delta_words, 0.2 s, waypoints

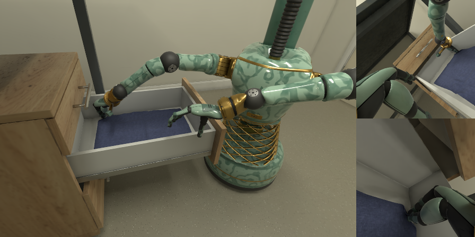R -316 483 662, -12 98 19, -92 -18 35, 0, tips 11 34 105, 15 42 105, 3 39 106. L 37 337 413, -45 89 -1, 89 45 2, 81, tips 13 10 103, 18 -89 104, 3 -89 105. Camera 820, 3 59 81, 100 -4 0

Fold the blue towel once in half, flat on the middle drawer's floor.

R left 6 up 5 tipaway 0t502515495i501489496m501495498 L right 0
